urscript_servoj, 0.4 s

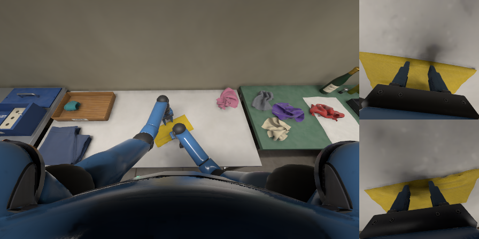R joints -35 3 91 -2 -80 8, 437 28 28, 23 12 -97, -47 88 0, 49. L joints -12 29 55 7 -92 -141, 555 91 28, -16 -8 -98, 47 -88 0, 49. Torso joints 752. Base. Head 0 60. Camera 98 0 861, 50 0 -87, 0 -100 0
servoj([-0.6183, 0.0539, 1.5969, -0.0367, -1.3954, 0.1338]) # right
rq_move(123) # right
servoj([-0.2057, 0.5068, 0.9639, 0.1141, -1.6099, -2.4533]) # left
rq_move(123) # left
set_torso([0.752])
set_base([0.000, 0.000, 0.0000])
set_head([0.0008, 1.0481])

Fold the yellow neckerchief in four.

servoj([-0.6172, 0.0566, 1.5581, -0.0364, -1.3584, 0.1335]) # right
servoj([-0.2058, 0.5160, 0.9119, 0.1135, -1.5668, -2.4599]) # left
